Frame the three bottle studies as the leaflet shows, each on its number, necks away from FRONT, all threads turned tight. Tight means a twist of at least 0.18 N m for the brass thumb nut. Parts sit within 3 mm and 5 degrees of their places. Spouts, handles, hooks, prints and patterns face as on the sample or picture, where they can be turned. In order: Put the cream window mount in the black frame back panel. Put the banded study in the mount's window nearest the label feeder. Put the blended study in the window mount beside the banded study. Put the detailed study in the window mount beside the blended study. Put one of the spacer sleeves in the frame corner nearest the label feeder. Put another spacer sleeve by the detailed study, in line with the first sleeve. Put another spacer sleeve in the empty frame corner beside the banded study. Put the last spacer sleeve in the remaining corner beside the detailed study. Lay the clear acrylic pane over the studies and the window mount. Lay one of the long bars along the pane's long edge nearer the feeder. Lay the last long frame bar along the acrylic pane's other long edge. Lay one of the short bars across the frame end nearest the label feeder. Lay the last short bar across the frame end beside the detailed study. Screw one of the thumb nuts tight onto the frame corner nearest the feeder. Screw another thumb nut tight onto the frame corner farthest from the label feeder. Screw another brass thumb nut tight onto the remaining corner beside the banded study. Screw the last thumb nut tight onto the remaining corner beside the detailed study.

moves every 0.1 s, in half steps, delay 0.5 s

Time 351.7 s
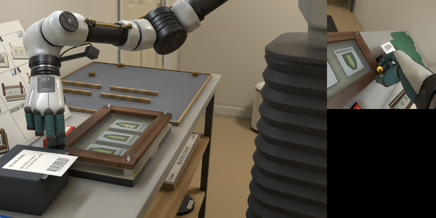C521 R446590440499600499536500407030t515523624i524570625m506567624r490540566l478539559e502538503

R505496499503502499500t500503500i500496500m500500501
R508496498t500510500i500495500m499496500
R507498500501504498500t500507500i500495500m499495500
Rt500504500i500495500m499494500
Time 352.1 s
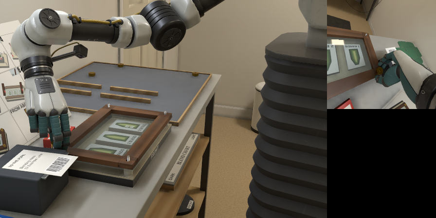C521 R447590440499600499548499412032t515523624i524570625m507570625r490540566l478539559e501536499

R504498500500504500500t500499500i500495500m500495500
R504496500500510500500t501502500i500499500m500499500
R503496502502536501500t502518495i499494498m500494497r500500498l501500499
R502496504502564501500t504534486i497486494m499487493r500500497l501500497
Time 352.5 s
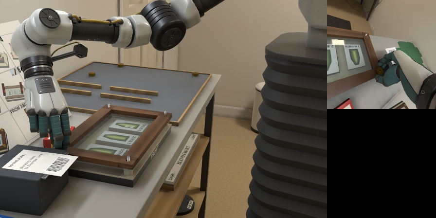C521 R447589440499600500548500412025t515527625i524566625m507568625r490540566l478539559e502537499

R504496500500582500500t506542479i497480492m499482491r500500497
R504496500498590499500t507539481i497480492m499483492r500500497l500500497
R505494499497592501500t508539480i496478491m499482491r500500497
R505494499499592502500t509537482i496481492r500500497l500501498
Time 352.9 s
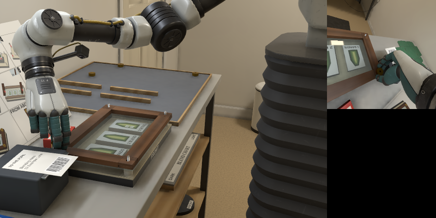C521 R447590440500600500543500410021t514527625i524563625m506563625r490540566l478539559e502539503

R504496498500594500500t509532486i497482493m500485493r500500497l501501498
R504496498500598500500t508529488i498485494m501487494l501501498
R504496498500604500500t508526490i497486495m500488495r500501497l500501498
R504496498502606501500t507523492i498488496m499490496l500500498
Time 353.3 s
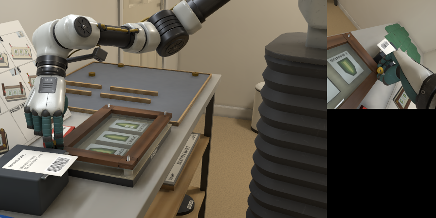C521 R447590440500600500489501401015t511532624i525562625m506562624r490540562l479540556e507546519

R504496498502606501500t507521493l500501498
R504496498502608501500r499501499l500501499
R504496498502608501500t506521493m500491496
R504496498503606499500t506523492i497487495m500490496r500502499
